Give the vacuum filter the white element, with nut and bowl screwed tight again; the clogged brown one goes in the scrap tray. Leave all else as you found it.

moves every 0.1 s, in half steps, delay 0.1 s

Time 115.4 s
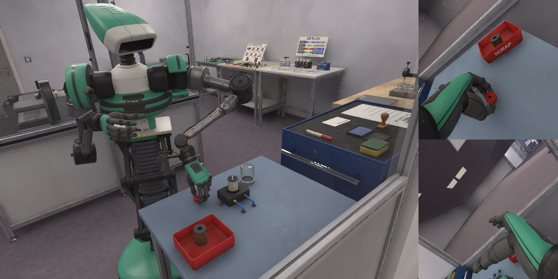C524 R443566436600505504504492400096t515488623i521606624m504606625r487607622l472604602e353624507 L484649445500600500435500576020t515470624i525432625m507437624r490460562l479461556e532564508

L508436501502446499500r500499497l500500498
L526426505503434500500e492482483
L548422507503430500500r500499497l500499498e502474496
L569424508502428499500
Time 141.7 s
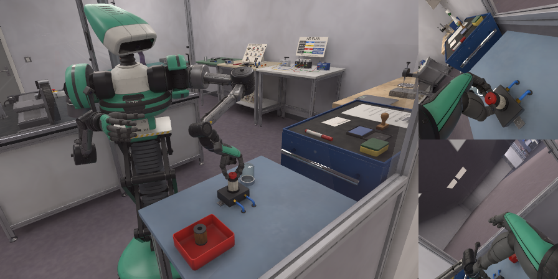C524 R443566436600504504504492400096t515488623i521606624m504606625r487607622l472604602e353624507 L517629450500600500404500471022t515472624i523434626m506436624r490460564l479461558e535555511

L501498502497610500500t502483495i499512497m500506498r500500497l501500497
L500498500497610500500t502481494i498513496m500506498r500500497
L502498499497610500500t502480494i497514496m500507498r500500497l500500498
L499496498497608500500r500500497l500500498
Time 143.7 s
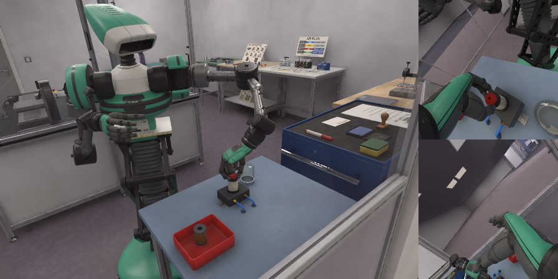C524 R443566436600505504504492400096t515488623i521606624m504606625r487607622l472604602e353625506 L517629448500600500600500501021t514471624i525434626m506437625r490457556l478458551e540554523

L497498502499610498500t502480494i497514496m500505498
L496498505499608498500t499479493
L499498506502598499500e468494444
L500500503502580499500t494479493i499516495m500503499
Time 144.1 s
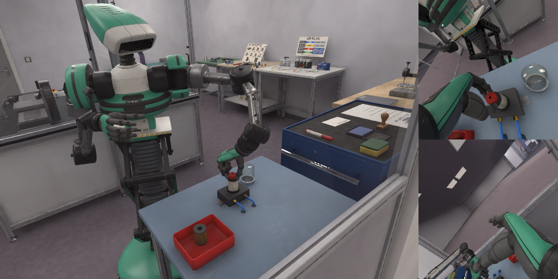C524 R443567436600504504504492400096t515488623i521606624m504606625r487607622l472604602e353624507 L516629448500600499573500431021t521472624i523433626m506439624r490457556l478458551e533554507

L500500503500562497500
L502500503499548498500
L504500505499532498500t496480494m501500500
L505500504t496481494i499515496m500499501
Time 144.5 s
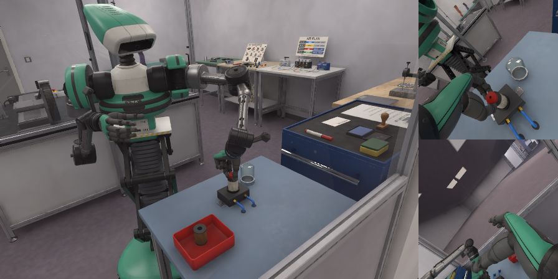C524 R442566436600504504504492400096t515488623i521606624m504606625r487607622l472604602e353625506 L516628448500600500534500406019t518471624i523433626m506441624r490457556l478458551e529553500

Lt500485495i499513496m500498501
L507500502500500500500t500488497i499512497m500497501
Lt501491497i500511497m501496501
L507500502t500493498i500510498
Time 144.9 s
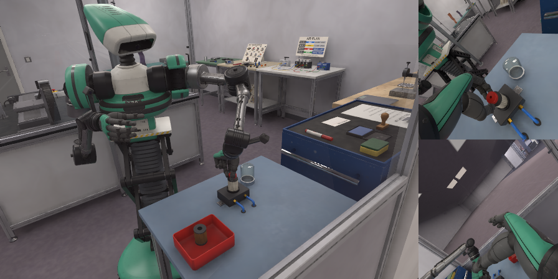C524 R442566436600504504504492400096t515488623i521606624m504606625r487607622l472604602e353625506 L515628448499600500528500404018t513470624i523433626m506439624r490457556l478458551e528553500

Lt500496499i500505499m499500500
L507502502499496498500t500499500i499500500m499503499
L506502501499492498500t501500500i499499500m500502499
L503502500500490500500t501500500i500498500m500500499
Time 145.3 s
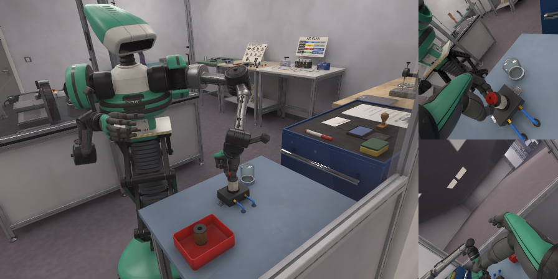C524 R443566436600504504504492400096t515488623i521606624m504606625r487607622l472604602e353625506 L516628449500600500529500404021t511472624i523432626m506438625r490457556l478458551e529553500

L503500500500490500500t502501500i500498500m500498500
L503500500500490500500t502502500i500497500m500497500
L503494500499484498500t503509500i500493499m500488500r500501502l500501501
L500488500500472500500t503516500i500489499m500480500r500502506l501502505e507492512
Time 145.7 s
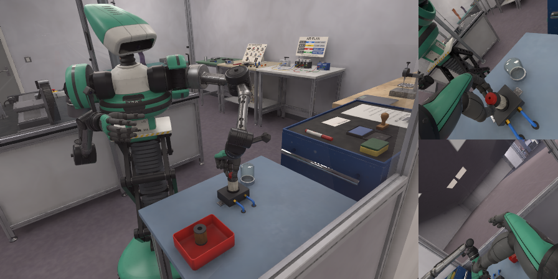C524 R443566436600505504504492400096t515488623i521606624m504606625r487607622l472604602e353625506 L516629449500600501535501406027t513474624i523429626m506435624r490457556l478458551e529554500

L500476500500454500500t502518500i500485499m500480500r500501505l500502504e513488520
L501468502500436500500t501515500i501486500m500485501r500501503l501501506e522492536
L505466506500420500500t500508500i501492500r500502503e531490554
L508466511501410502500m500497500r500502503l501501503
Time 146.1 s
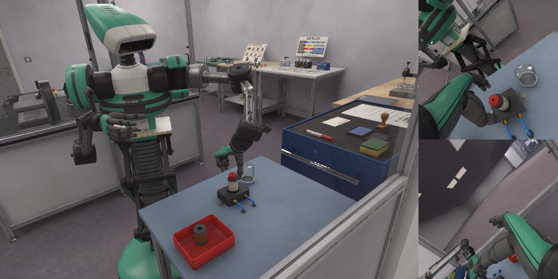C524 R443567436600504504504492400096t515488623i521606624m504606625r487607622l472604602e353625506 L516624449501600500565500424067t515494624i524412626m506412625r490459561l479461557e532552504

L513470518501406502500r500501503
L519476525501406502500l500500501
L526484538498406501500r500499501
L532496546498406501500r500499501
